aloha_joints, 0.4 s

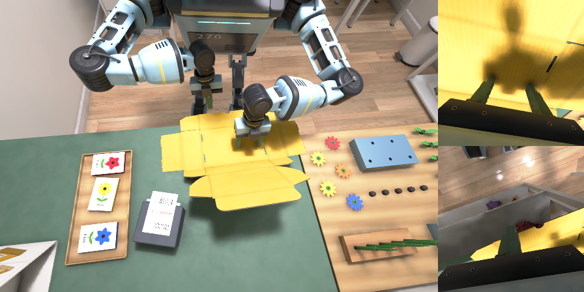R joints 120 25 -96 137 -111 85 -68, 342 -45 22, 21 13 -97, -3 99 12, 0. L joints 104 28 -76 109 -117 98 -98, 508 97 16, 23 3 -97, -11 99 0, 66. Torso joints 329. Base. Camera 826 -35 707, -41 3 -91, 0 100 4
[1.820, 0.491, -1.331, 1.905, -2.035, 1.715, -1.706, 0.60, 2.094, 0.438, -1.681, 2.396, -1.933, 1.476, -1.181, 0.00, 0.329, 0.000, 0.000, 0.000]

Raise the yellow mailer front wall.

[1.793, 0.489, -1.354, 1.880, -2.058, 1.683, -1.715, 0.60, 2.036, 0.434, -1.745, 2.327, -2.049, 1.425, -1.243, 0.00, 0.328, 0.000, 0.000, 0.000]
